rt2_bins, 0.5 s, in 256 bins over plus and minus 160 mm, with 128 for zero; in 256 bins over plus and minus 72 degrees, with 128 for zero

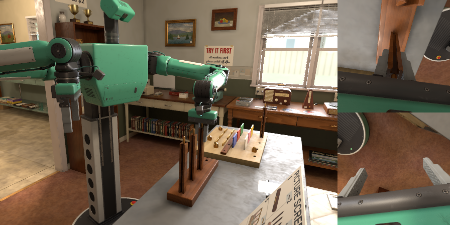R 436 -412 320, 0 0 -100, 82 -58 0, 110. L 580 64 177, 0 -1 -100, -96 -28 0, 20. Base. Camera 1106 -704 527, -66 71 -25, 73 68 1

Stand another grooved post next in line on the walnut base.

0 128 128 128 128 128 128 0 128 128 133 127 128 128 155 128 128 128
